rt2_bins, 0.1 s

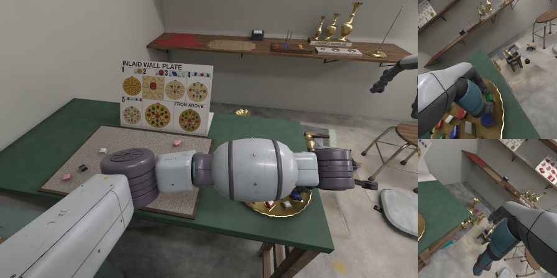R 643 -613 1140, 0 0 -100, 100 0 0, 119, tips 21 -13 152, 30 130 154, 6 130 155. L 553 -360 887, 3 -2 -100, -95 30 -4, 10, tips 21 -36 153, 23 -80 155, 9 -54 84. Base. Camera 206 -9 1434, 74 -8 -67, -11 -99 0

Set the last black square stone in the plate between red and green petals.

0 128 128 128 128 128 128 0 128 128 128 128 128 128 128 128 128 128 128 130 128 128 128 232 128 128 128 128 128 128 128 127 128 128 128 128
